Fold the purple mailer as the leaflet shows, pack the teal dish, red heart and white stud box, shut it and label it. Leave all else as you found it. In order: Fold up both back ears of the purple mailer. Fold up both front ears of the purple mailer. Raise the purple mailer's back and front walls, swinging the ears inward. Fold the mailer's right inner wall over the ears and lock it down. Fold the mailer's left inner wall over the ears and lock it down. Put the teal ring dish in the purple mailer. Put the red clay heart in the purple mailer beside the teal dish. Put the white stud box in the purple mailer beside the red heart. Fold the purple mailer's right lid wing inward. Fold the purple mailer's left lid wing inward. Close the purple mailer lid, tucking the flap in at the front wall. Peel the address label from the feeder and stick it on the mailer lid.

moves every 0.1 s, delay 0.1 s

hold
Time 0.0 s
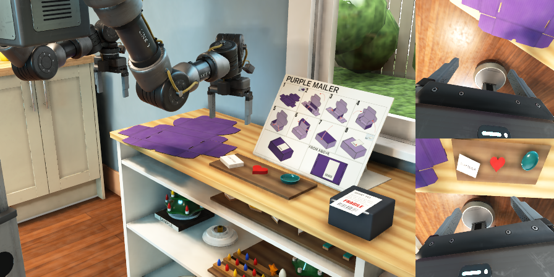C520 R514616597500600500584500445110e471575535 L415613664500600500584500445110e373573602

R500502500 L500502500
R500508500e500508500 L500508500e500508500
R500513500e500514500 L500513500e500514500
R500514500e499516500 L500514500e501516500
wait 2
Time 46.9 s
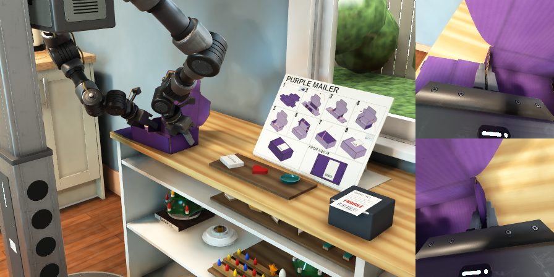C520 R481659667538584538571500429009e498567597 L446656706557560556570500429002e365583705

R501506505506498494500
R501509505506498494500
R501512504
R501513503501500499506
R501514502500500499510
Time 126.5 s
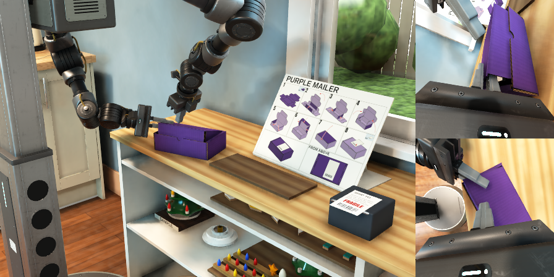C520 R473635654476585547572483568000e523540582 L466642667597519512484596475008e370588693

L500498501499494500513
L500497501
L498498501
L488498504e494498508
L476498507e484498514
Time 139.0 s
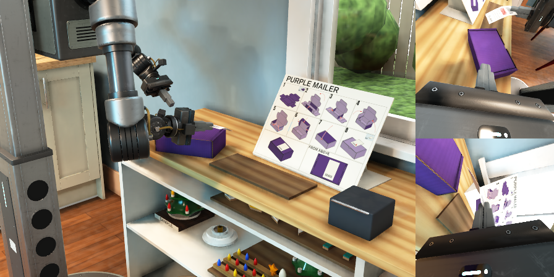C520 R499630629583517553515402509000e448608534 L465630690557557440427500431000e373556745

R464504547500495500500e479510540 L500498500500501500500
R467505541500496500500e479507535 L500498500
R472504534500497500500e483504529 L500499500
R483503521
L501499500
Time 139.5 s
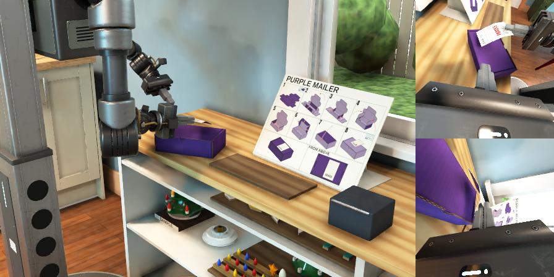C520 R484632651579517558514401510000e439612552 L465629690556557440427500432000e374555745

hold
hold
hold
hold
R502508497500499500500 L513503489
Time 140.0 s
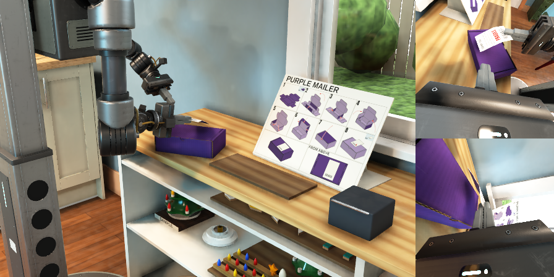C520 R482632653579517559514401510000e438612554 L465629690556557440427500432000e374555745

R505517494500498500500 L527507478501500501500
R505522493 L537511470501500502500
R503521496 L537513471502499502500
R500517499 L536515472502499502500e540511478
R498513500 L534516475
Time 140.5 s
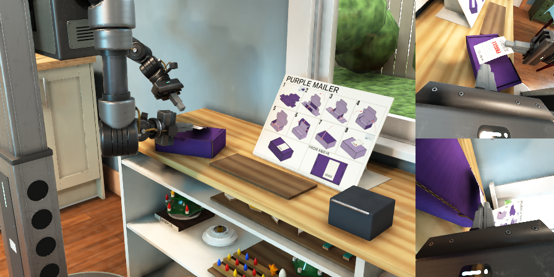C520 R483639651578517560513401510000e439612552 L477633680555558440427499432000e386560739

R499507500 L533521479501500501500
L531525481501500501500
L520524488
L509519495
R499498500 L500512500
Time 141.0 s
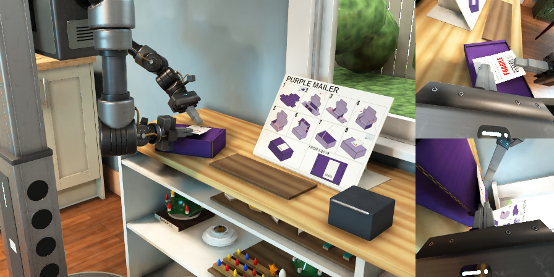C520 R483643651578517560514401510000e438612553 L491643670554560441427499432000e402566725

R499498501500500500514
hold
R499499500
hold
R500500498
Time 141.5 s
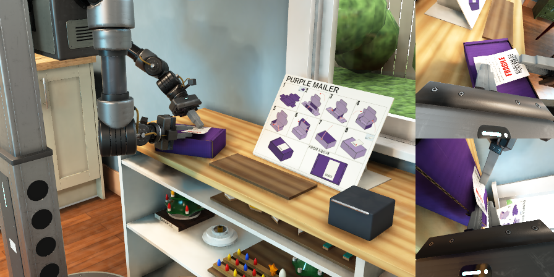C520 R483642651578517560514401510014e438612553 L492645669555560441427500431000e402568724

R497499491
R494497483
R493496480
R496496486499500501486
R503495507495500506500
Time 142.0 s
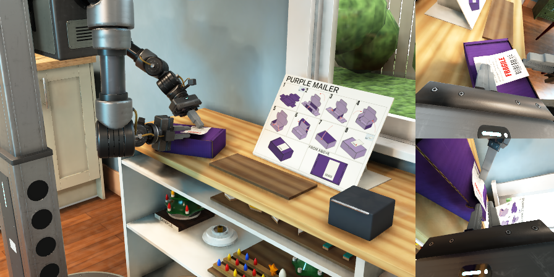C520 R481641646578517560514401510014e438611548 L492645669555560441427500431000e402568724

R511494529490500512500
R516497543488500515500
R515503543487500516500
R512512536487500516500e509502542
R509517525488500514500
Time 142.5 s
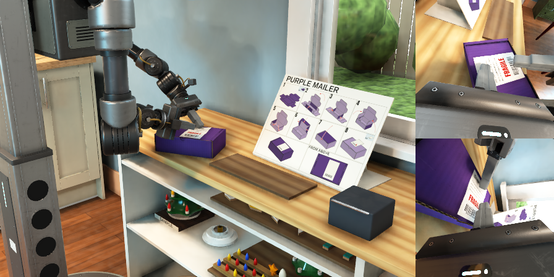C520 R486640658573539556531408524000e440612558 L492645669555560441427500431000e402568724

R504515511492500509500
R500508499
R495503486
R492502476
R489502468
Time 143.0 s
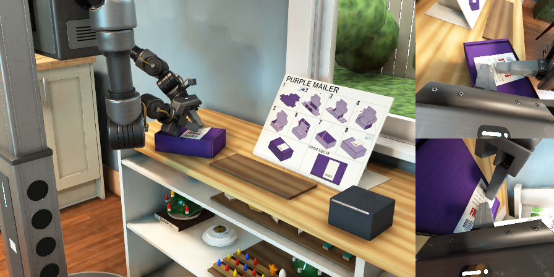C520 R487645663567554551543416533000e442613565 L492645670555560441427500431000e402568724

R489501466
R492494476
R499485487500500500513
R513479488501500499500
R527478481503500497525 L498501502501500501512
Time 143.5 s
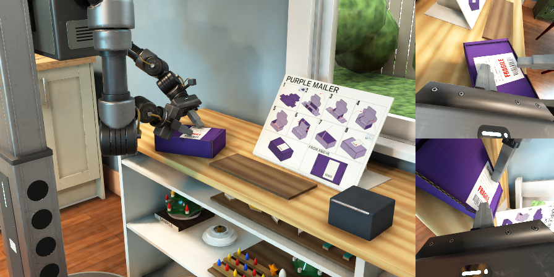C520 R483643650566554551543416533000e439612554 L492645669555560441427500431000e402568724

R533477474504500496500 L492488504502500502500
R533475470504500495513e529492467 L484472507503500503518
R530473469504500495500e528489467 L476462511503500503500e480470532
R527473469504500495512e527487466 L468465514504500504516e478469531
R525473468504500495500e525484465 L465470517504500505500e476469528
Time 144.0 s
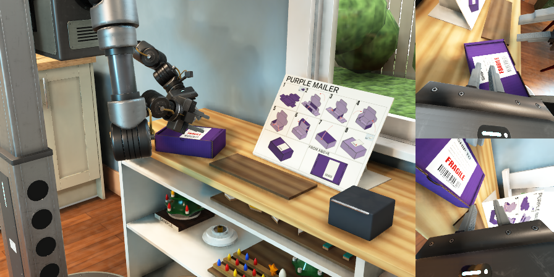C520 R496631638569547554538412529038e450609540 L487637672553563444427500431018e398562731

R524474469503501495500e524483466 L463473519505500505518e475470526
R516482479502501497500e516488478 L462477520505500506500
R507492491e506495491 L464480519505500506500
Re500500498 L475488513503500504500
L489495506502501502500
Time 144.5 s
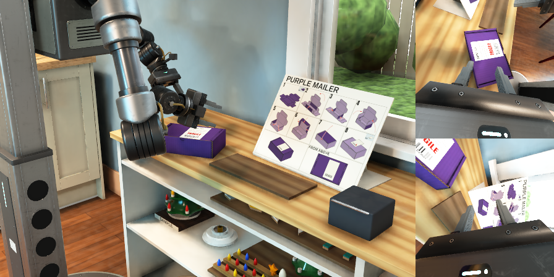C520 R505621626572541556533409525050e459603527 L469624681548572450428500431050e386547744

hold
hold
hold
hold
hold
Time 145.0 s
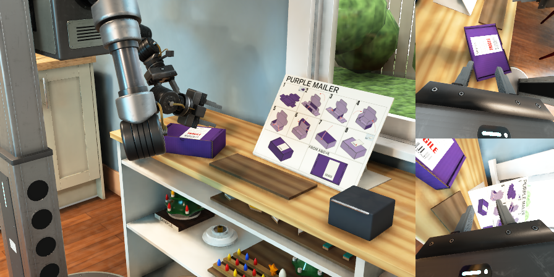C520 R505622626572541555533409525050e459603527 L467623683546574451427500431050e385545745

L499500500
hold
hold
hold
hold
